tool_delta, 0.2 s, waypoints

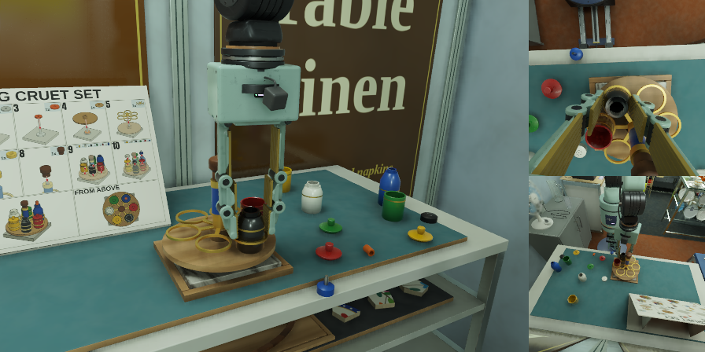R -14 274 606, 1 100 0, -95 1 -31, 49. Camera 381, 1 32 95, 100 -3 0

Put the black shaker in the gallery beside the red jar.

R500500500500500500506
